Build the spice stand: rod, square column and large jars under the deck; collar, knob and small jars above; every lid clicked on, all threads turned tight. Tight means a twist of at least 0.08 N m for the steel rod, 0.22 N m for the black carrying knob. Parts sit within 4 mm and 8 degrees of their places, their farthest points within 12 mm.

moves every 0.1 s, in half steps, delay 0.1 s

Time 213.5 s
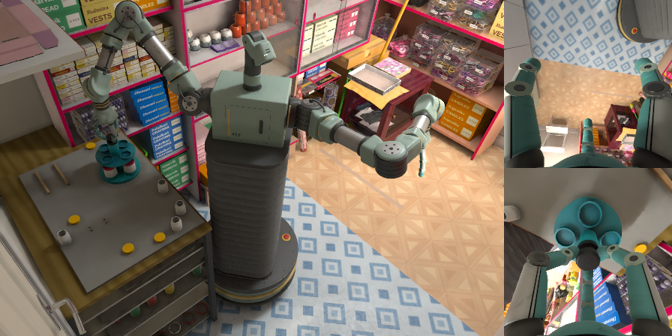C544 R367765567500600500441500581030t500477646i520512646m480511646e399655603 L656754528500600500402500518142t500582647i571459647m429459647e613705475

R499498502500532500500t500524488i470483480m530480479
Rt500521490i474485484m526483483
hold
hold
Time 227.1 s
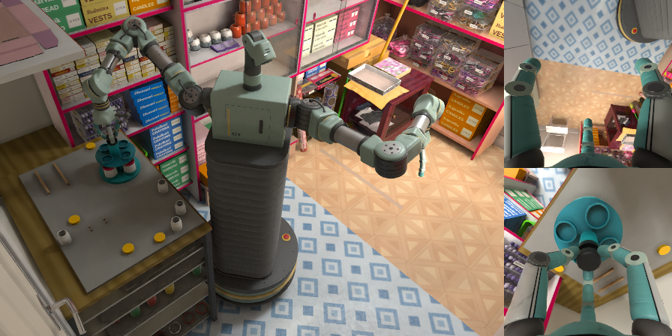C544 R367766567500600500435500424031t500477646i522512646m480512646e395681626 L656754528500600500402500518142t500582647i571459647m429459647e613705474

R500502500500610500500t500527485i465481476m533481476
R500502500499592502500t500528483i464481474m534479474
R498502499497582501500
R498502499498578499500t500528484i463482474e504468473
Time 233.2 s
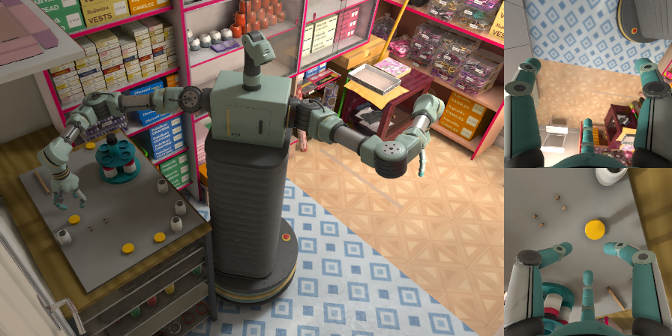C544 R341794501501600500407501536054t500465646i530518646m470518646e363728569 L656754528500600500402500518142t500582647i571459647m429459647e613705475

R489520472499498502500
R494508488
hold
hold
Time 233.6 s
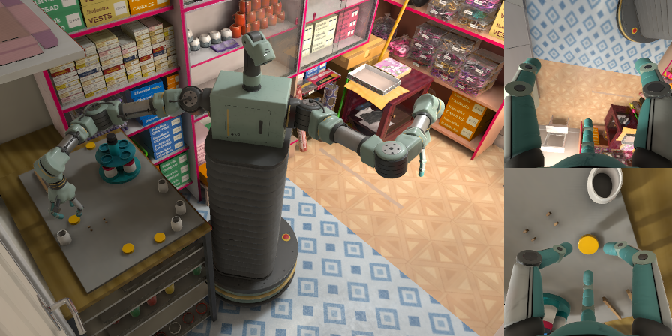C544 R339798496500600500407500536054t500465646i530518646m470518646e364735562 L656754528500600500402500518142t500582647i571459647m429459647e613705475

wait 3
R502516501
R502532501
R502546501
R500546500
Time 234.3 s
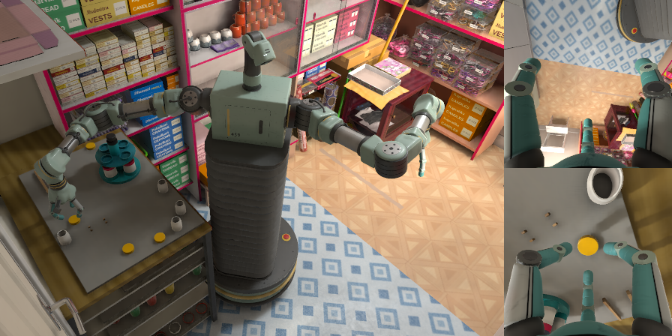C544 R339799496500600500407500535054t500465646i530518646m470518646e364736561 L656754528500600500402500518142t500582647i571459647m429459647e613705475

R500542500
R501536503
R501524503
hold
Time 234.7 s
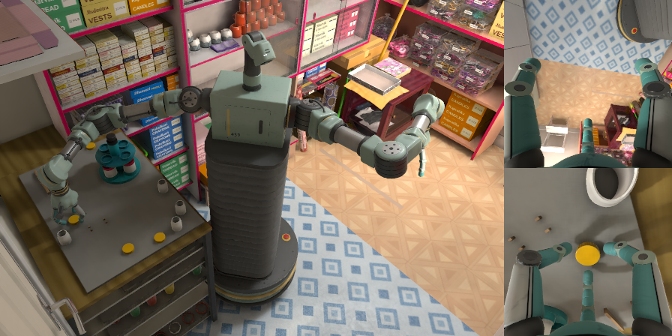C544 R339807495500600500407500535054t500465646i530518646m470518646e365739560 L656754528500600500402500518142t500582647i571459647m429459647e613705475

hold
hold
hold
Rt500508500i494496500m506496500
Rt500511500i490494500m510494500
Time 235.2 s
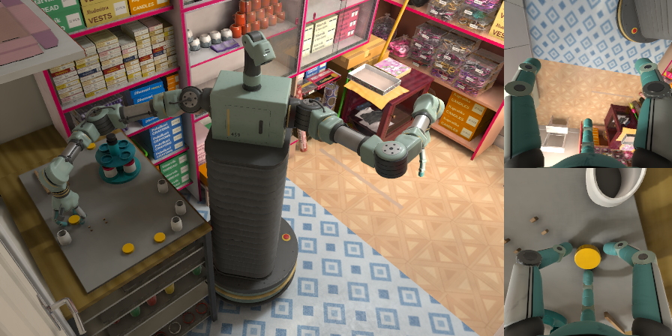C544 R339809495500600500406500535054t500465646i530518646m470518646e365739560 L656754528500600500402500518142t500582647i571459647m429459647e613705475

Rt500511500
Rt500503499i495497499m505497499
Rt500514494i482490491m518489491
Rt500525487i469482480m531482480
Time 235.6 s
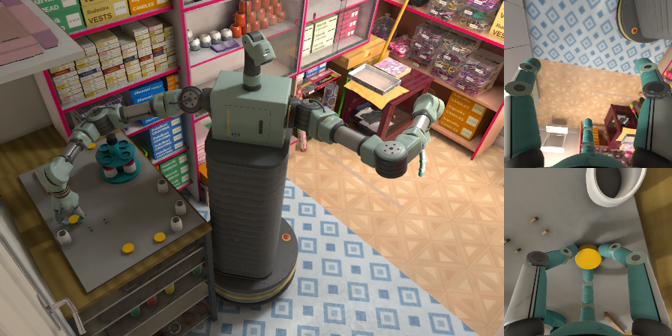C544 R339809495500600500407500535037t500474646i523513646m477514647e365739560 L656754528500600500402500518142t500582647i571459647m429459647e613705475

Rt500529484i465480475m536480474
hold
R501490503500496500500m535480475
R502476501500488500500i466482476
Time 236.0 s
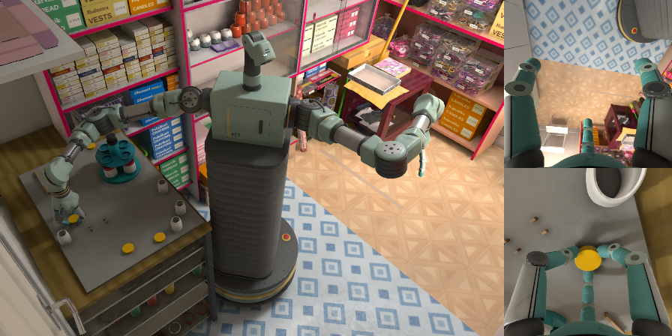C544 R339809495500600500406500535033t500476645i522512645m478514645e365739560 L656754528500600500402500518142t500582647i571459647m429459647e613705475

R501456494500478500500
R501442485500468500500
R500436471500460500500
R500440458500456500500
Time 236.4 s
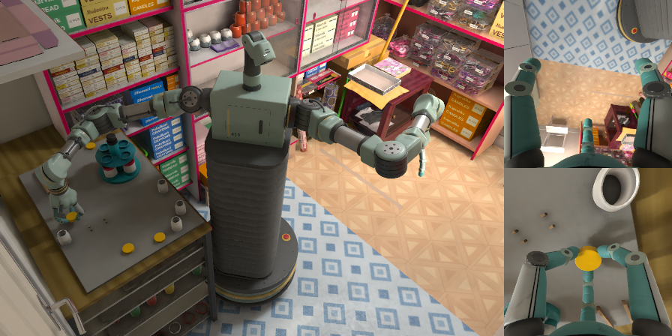C544 R339803494500600500403500524033t500477645i521512645m478514645e365738560 L656754528500600500402500518142t500582647i571459647m429459647e613705475

R501446447500454500500
R500450440500454500500
R499450437500454500500
R499450437499456502500
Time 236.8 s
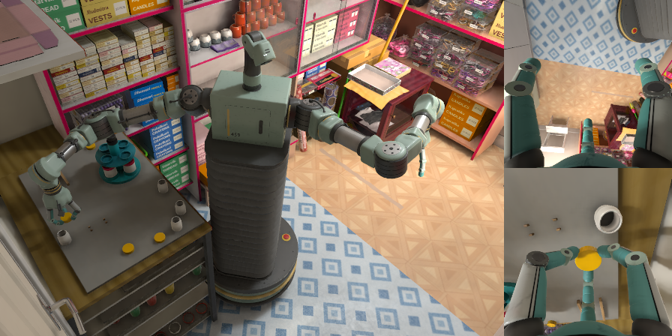C544 R339794486500600500400500499033t500477645i521512645m478514645e366738552 L656754528500600500402500518142t500582647i571459647m429459647e613705475

R500450440499458502500
R502456445499462502500
R501462456500468500500
R500472467500476500500
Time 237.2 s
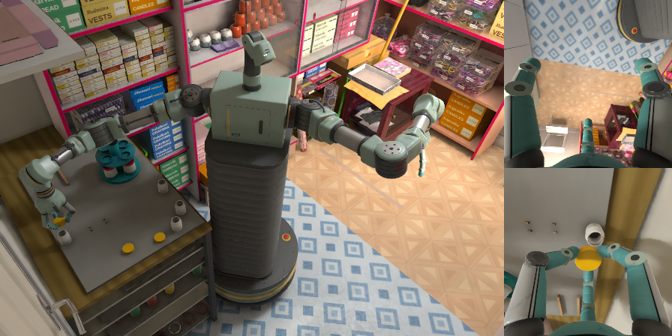C544 R338787476500600500403500476033t500477645i521512645m478514645e369738540 L656754528500600500402500518142t500582647i571459647m429459647e613705475

R499480479500484500500t500526486i465483476m534478475
R501488489
hold
hold
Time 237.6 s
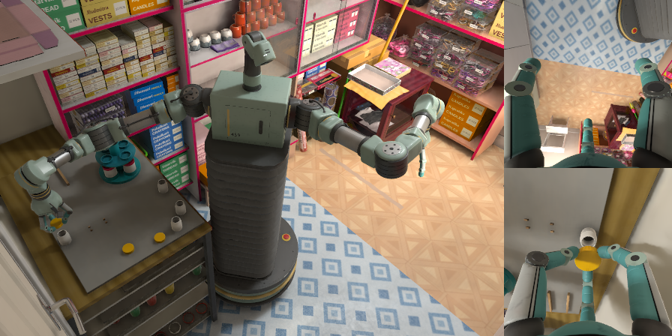C544 R338784472500600500406500467033t500476645i520513645m477512645e371736534 L656754528500600500402500518142t500582647i571459647m429459647e613705475

hold
hold
Ri467481477m536481475
hold
hold
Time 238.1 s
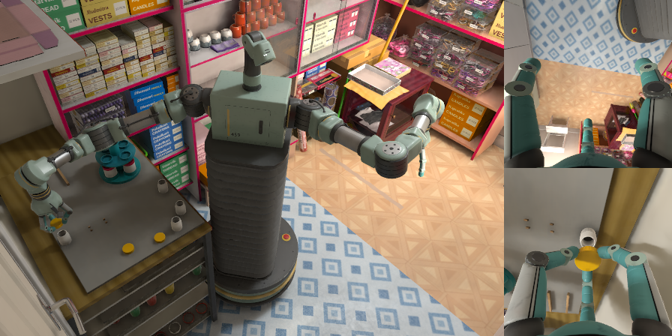C544 R338784472500600500406500467033t500476645i520513645m477512645e371736533 L656754528500600500402500518142t500582647i571459647m429459647e613705475

hold
R501520503
R502544501
R502562501
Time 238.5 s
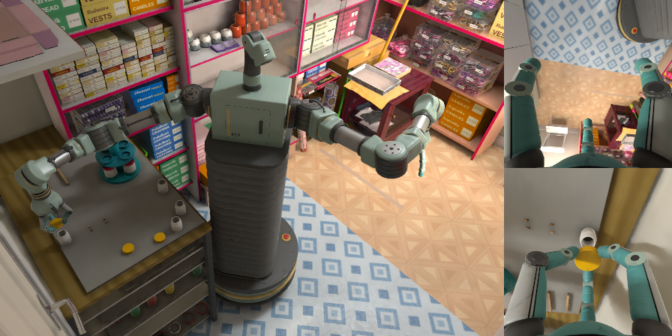C544 R338784472500600500406500467033t500476645i521512645m477513645e371736533 L656754528500600500402500518142t500582647i571459647m429459647e613705475

R503564499
R502554501
R502542501
R501526503
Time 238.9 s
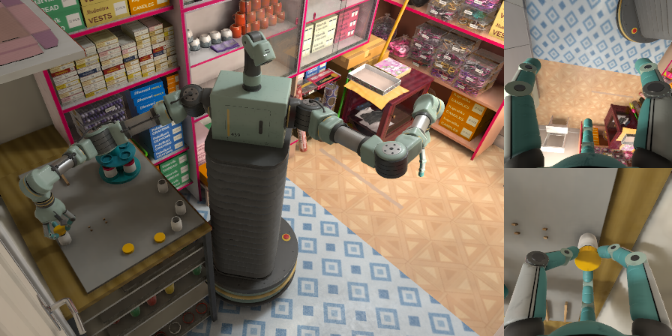C544 R338795471500600500406500467033t500476645i521512645m477513645e372741533 L656754528500600500402500518142t500582647i571459647m429459647e613705475

hold
hold
hold
hold
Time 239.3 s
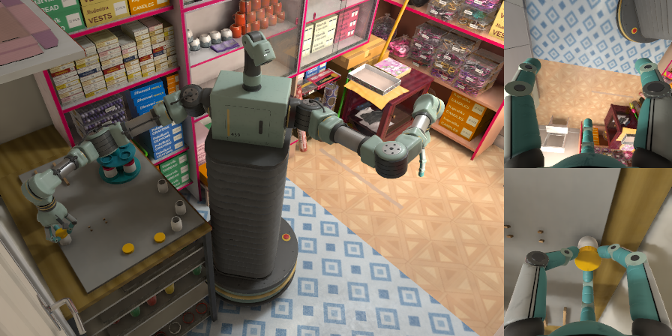C544 R338798471500600500406500467033t500476645i521512645m477513645e372743533 L656754528500600500402500518142t500582647i571459647m429459647e613705475

hold
hold
R504496502
hold
hold
R501496503
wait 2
R501508503
R501518503
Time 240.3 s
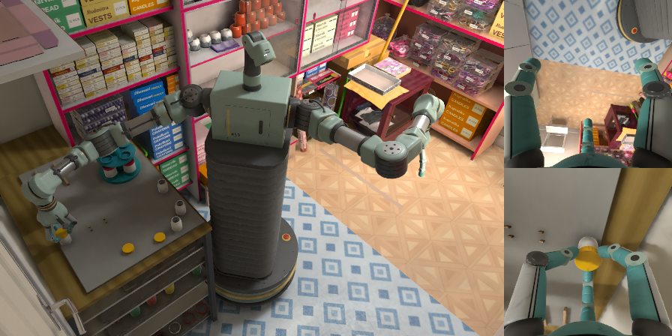C544 R338798471500600500406500467033t500476645i521512645m477513645e372743533 L656754528500600500402500518142t500582647i571459647m429459647e613705475

R501528503
R501528503
R501528503
hold
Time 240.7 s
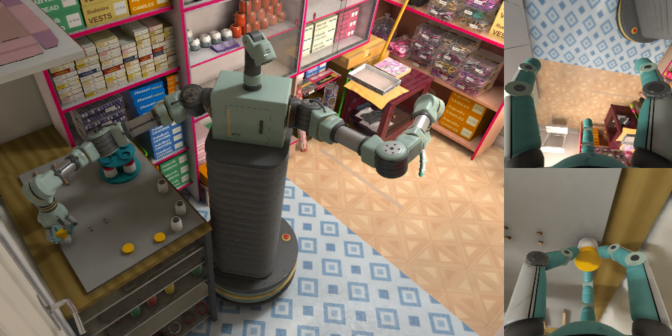C544 R338800472500600499406500467033t500477645i521512645m477513645e373743533 L657755528500600500402500518142t500582647i571459647m429459647e613705475

Ri467481476m535480476
hold
hold
hold
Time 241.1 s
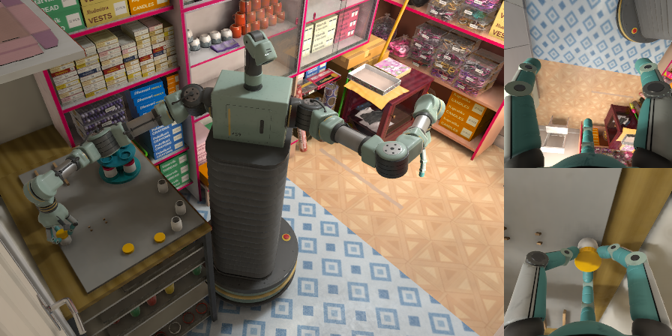C544 R338800471499600499405499467033t500477645i521512644m477513645e373744533 L657755528500600500402500518142t500582647i571459647m429459647e613705475

R501502503
R501480503
R501456503
R501434503
R500428504
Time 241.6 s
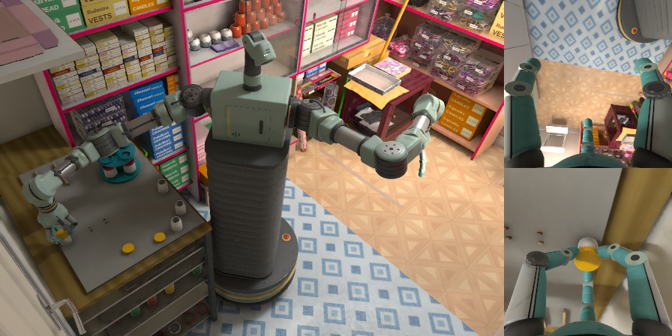C544 R339799471500600500406500467033t500476645i521511644m477513645e373743533 L656754528500600500402500518142t500582647i571459647m429459647e613705475

R502440505
R503462504
hold
hold
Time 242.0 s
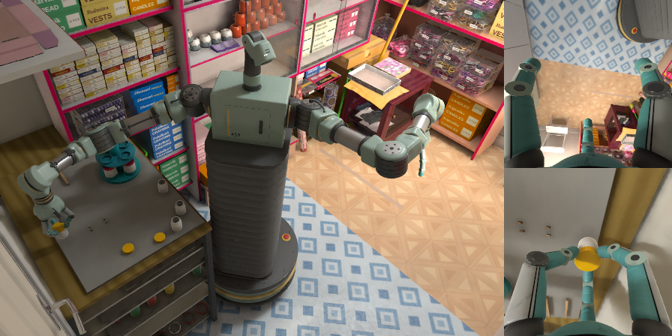C544 R338789472500600500406500467033t500476645i521511644m477513645e371739533 L656754528500600500402500518142t500582647i571459647m429459647e613705475

hold
hold
hold
B500500497
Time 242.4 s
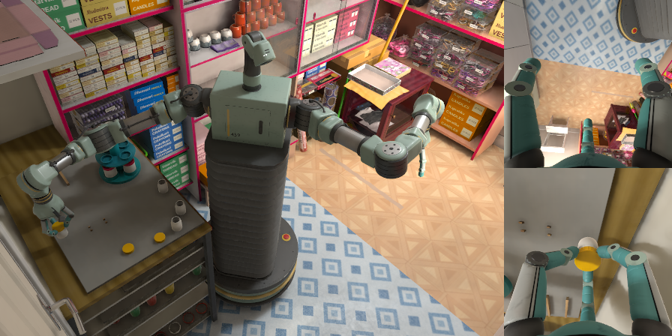C544 R338788471500600500406500467033t500476645i521511644m477513645e371738533 L656754528500600500402500518142t500582647i571459647m429459647e613705475

B501502487
B502503471
B503505455
B504506442
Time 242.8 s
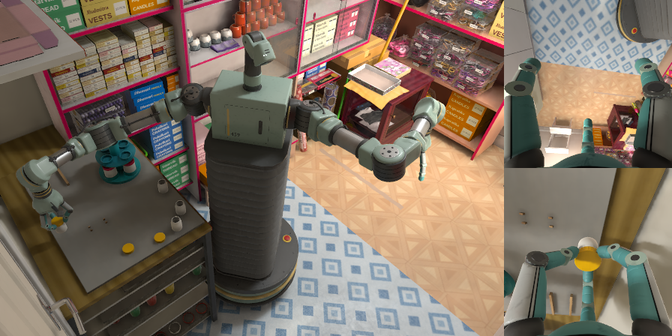C544 R335788480500600500404500472033t500476645i521511644m477513645e371738537 L655754520500600500403500523142t500582647i571459647m429459647e611705471

B505508432
B506509425
B506510421
B506509420
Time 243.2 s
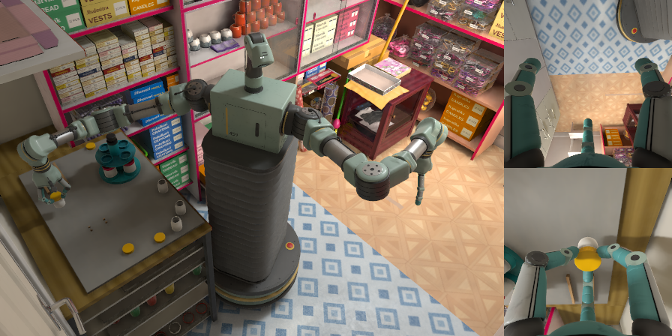C544 R324788511500600500400500491033t500476645i521511644m477513645e370738560 L646754491500600500409500541142t500582647i571459647m429459647e594705452

B506509423
B506508430
R501498503 B505507440
B504505452
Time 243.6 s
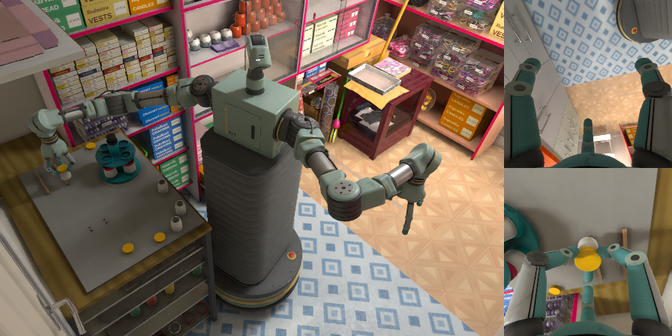C544 R319788547500600500401500511033t500476645i521511644m477513645e374738586 L630754462500600500419500559142t500582647i571459647m429459647e571705434

B502504467
B501502483
hold
hold
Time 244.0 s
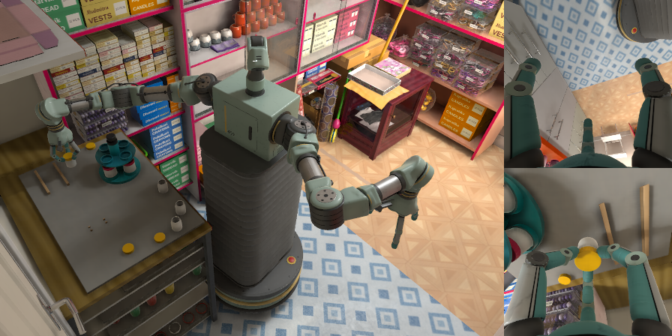C544 R319788562500600500402500519033t500476645i521511644m477513645e378738599 L622754451500600500424500565142t500582647i571459647m429459647e559705427

hold
hold
R504474500500498500500
R513450500500494500500
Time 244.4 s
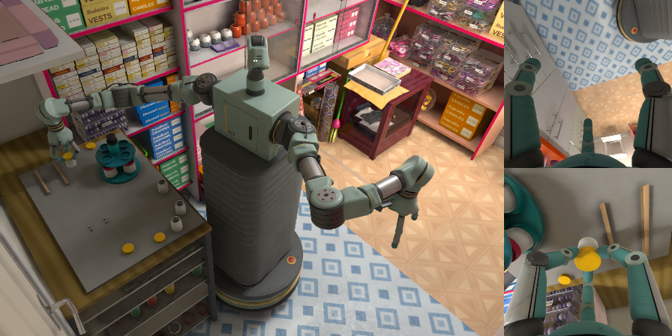C544 R319788562500600500402500519033t500476645i521511644m477513645e378738599 L622754451500600500424500565142t500582647i571459647m429459647e559705427

R539428497500488500500
R569422491500484500500
R596426488500482500500
R612432484500482500500
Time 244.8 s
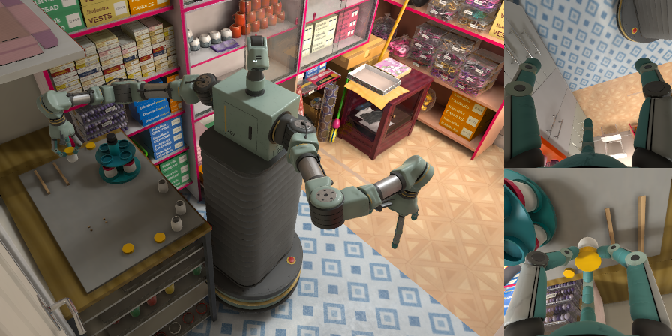C544 R325778560500600500401500513033t500476645i521511644m477513645e378735603 L622754451500600500424500565142t500582647i571459647m429459647e559705427

R620436486500482500500
R620438484501482498500
R620438484499482497500
R616444484499482497500
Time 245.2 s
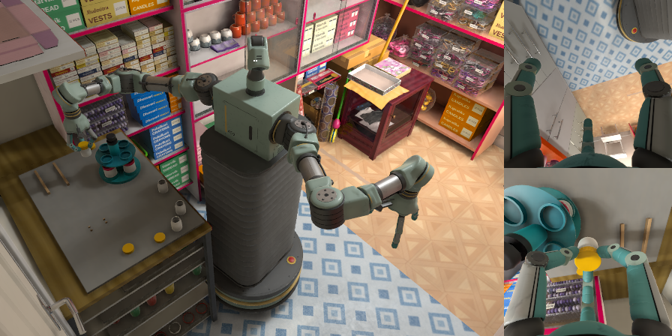C544 R343768558499600500400499503033t500476645i521511644m477513645e380729614 L622754452500600500424500565142t500582647i571459647m429459647e559705427

R604470485499484497500
R585498489501488498500
R554522493501492498500
R528532498 L501498503
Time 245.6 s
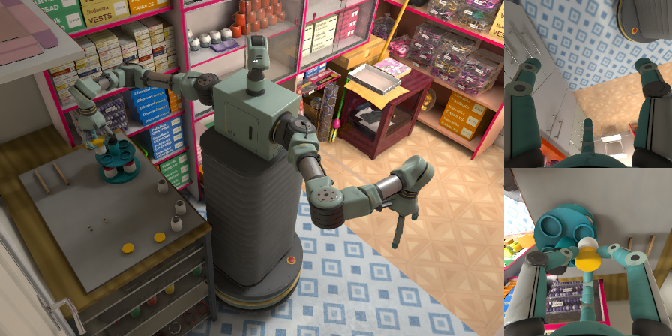C544 R359764555499600500400499494033t500476645i521511644m477513645e381725619 L622754451500600500424500565142t500582647i571459647m429459647e558705427

R509526500
hold
hold
hold
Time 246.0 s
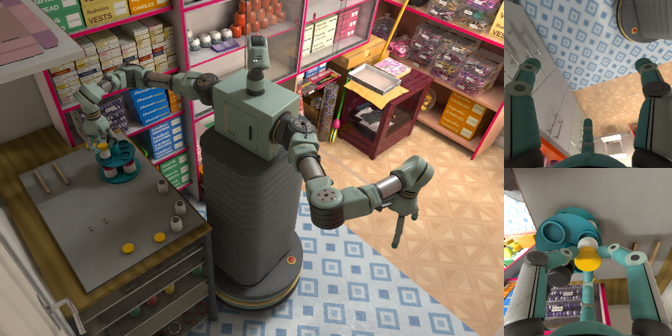C544 R361768555500600500400500493033t500476645i521511644m477513645e382727620 L622754451500600500424500565142t500582647i571459647m429459647e558705427

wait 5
R502510501
R502520501
R502528501
R502528501
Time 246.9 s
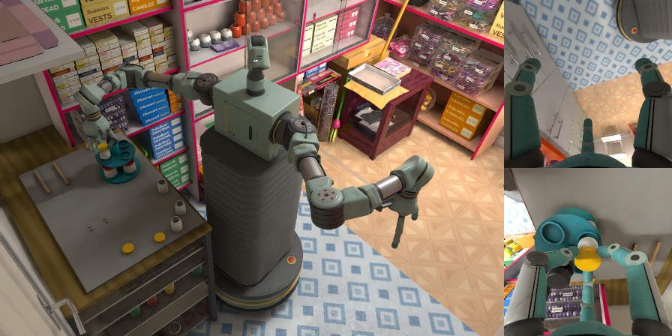C544 R361769555500600500400500493033t500476645i521511644m477513645e382727620 L622754452500600500424500565142t500582647i571459647m429459647e559705427

R502524501
R502522501e501516498
R501514503e501514498
hold
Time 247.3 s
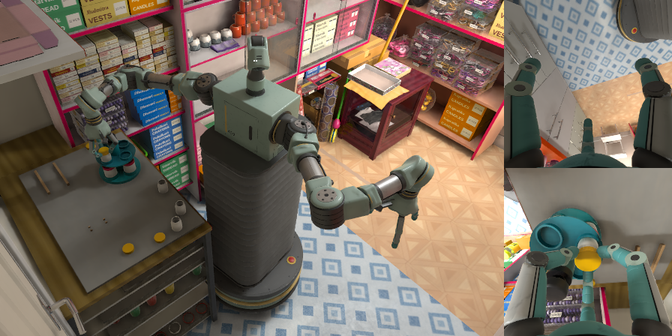C544 R361774554500600500400500493033t500476645i521511644m477513645e382729620 L622754452500600500424500565142t500582647i571459647m429459647e559705427

R501500503
Rt500527485i467482477m535479475
hold
hold
hold
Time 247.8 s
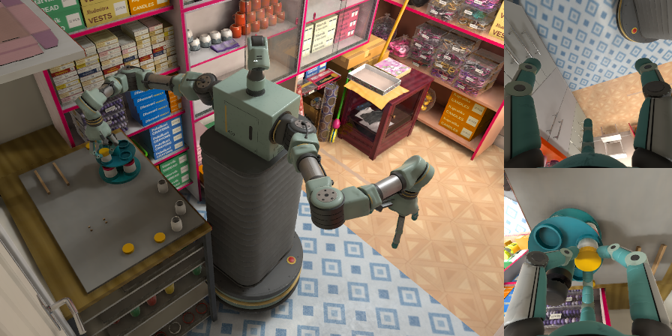C544 R361775555500600500400500493033t500476645i521512644m477513645e382730620 L622754451500600500424500565142t500582647i571459647m429459647e559705427

Rt500521490i474486485m528484484
R502496501t500507497i490495496m510494496
Rt500499500i501500500m499500500
R502496501t500498500i501501500m499501500
R501496503t500498500i502501500m498501500
R501494503t500497500i503501500m497502500
R501486503t500493500i507504500m495503500
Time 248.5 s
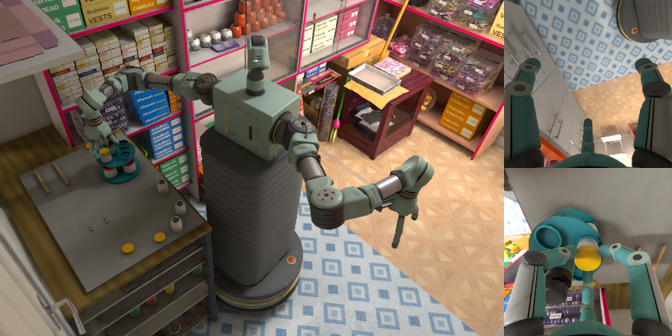C544 R361775554500600500400500493040t500473645i523513645m474514646e382730620 L622754452500600500424500565142t500582647i571459647m429459647e558705427

R502478501t500493501i506504501
R503466499500498500500m497502501
R506458492500496500500i502502501
R516458461500492500500
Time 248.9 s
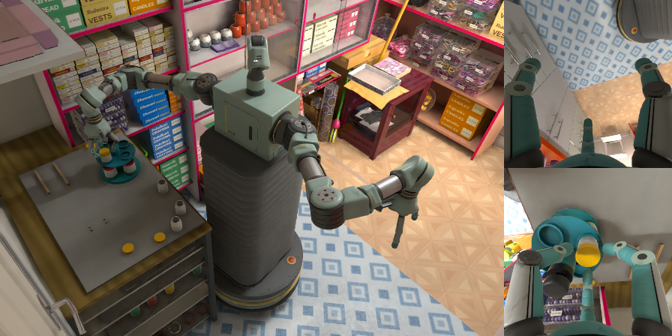C544 R361771554500600500400500493053t500466646i529517646m470517646e382729620 L622754452500600500424500565142t500582647i571459647m429459647e558705427

R531466426500490500500t500499500
R544490394500490500500
R551512378500490500500i501500500e476524387
R554530373500490500500e482534379
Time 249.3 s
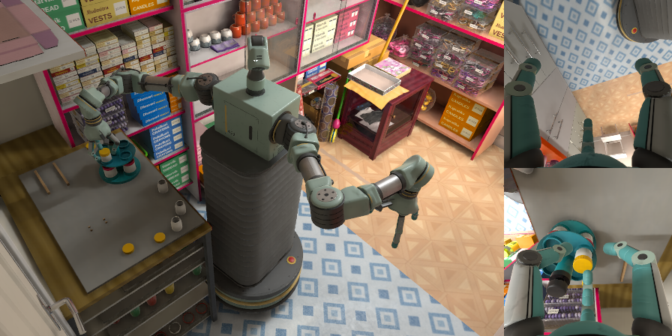C544 R366767543500600500401500488054t500465646i530518646m469517647e379728611 L622754452500600500424500565142t500582647i571459647m429459647e559705427

R555538371498490499500e489540373
R555540371498490499500e497538372
R555540371498490499500e504538371
R557540372499490502500e512538368
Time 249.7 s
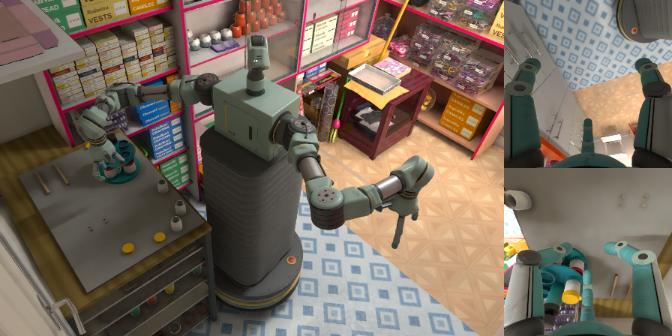C544 R374773522500600500402500482055t500465646i531518646m469517647e377733592 L622755451500600500424500565142t500582647i571459647m429459647e559705427

R557540372499492502500e521538368
R555540371499492502500e530538368
R554540373498492499500e539538368
R554540373498490499500e548538368
